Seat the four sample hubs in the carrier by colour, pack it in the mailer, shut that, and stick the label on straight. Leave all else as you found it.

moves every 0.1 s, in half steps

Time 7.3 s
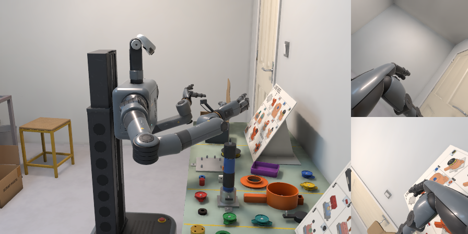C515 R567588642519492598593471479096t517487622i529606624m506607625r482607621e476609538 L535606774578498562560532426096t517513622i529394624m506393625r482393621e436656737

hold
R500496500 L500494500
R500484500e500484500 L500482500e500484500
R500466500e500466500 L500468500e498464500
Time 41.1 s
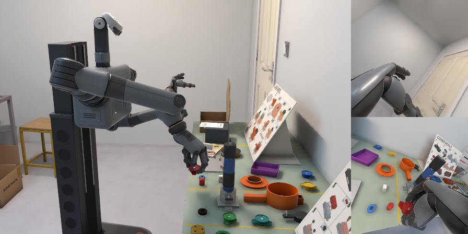C515 R519621531501599513579507439032t517522623i526569625m506570625r486542557e422538507 L518582730586498551549532419096t517513622i529394623m506393625r482393621e414632707

R491480602518500498500m500491497e517486506
R505484604514502499500e541478510
R521490602508504495500e568472519
R533496601501506494500
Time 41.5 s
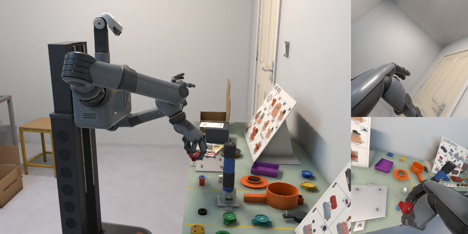C515 R521618555504597522578511439031t517522623i526569625m506570625r486542557e431534509 L518582730586498551549532419096t517513622i529394623m506393625r482393621e414632707

R543500598499508492500
R549502597499508492500
R550502595499508492500e605482561
R550502595499508492500e600486570
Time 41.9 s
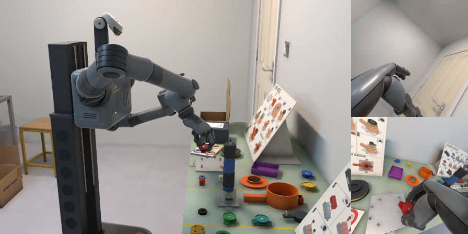C515 R531618576510597521575506434031t517522623i526569625m506570625r486542557e454530520 L518582730586498551549532419096t517513622i529394623m506393625r482393621e414632707

R546502596499508492500
R541506600497506494500
R533508601497504506500
R525514602498502520500
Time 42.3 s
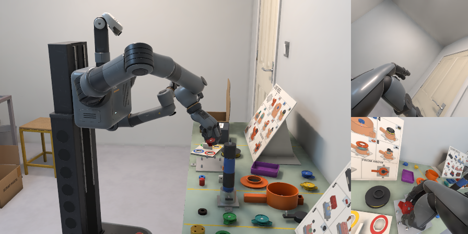C515 R539619597510598518572506431031t517522623i526569625m506570625r486542557e472530536 L518582730586498551549532419096t517513622i529394623m506393625r482393621e414632707

R516526591499500524500
R508536572498500520500
R502544540499500510500
R499546514
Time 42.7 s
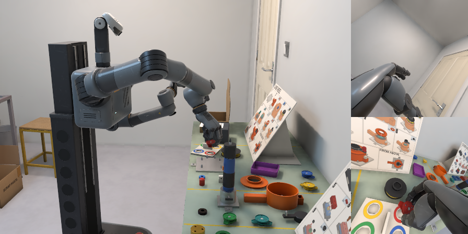C515 R540628610498599517571514430031t517522623i526569625m506570625r486542557e483537550 L518582730586498551549532419096t517513622i529394623m506393625r482393621e414632707

R500530500
hold
hold
hold
R500500500500498502500
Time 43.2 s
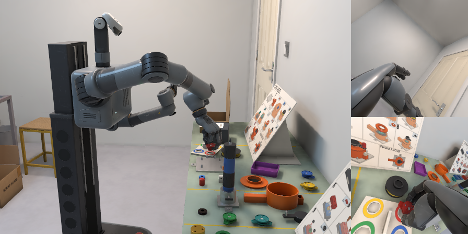C515 R540630610498599517571514431031t517522623i526569625m506570625r486542557e484539551 L518582730586498550548532419096t517513622i529394623m506393625r482393621e414632707

R498504502498496502500
R498508502496496502500
R498510504496496502500
R500510504496496504500
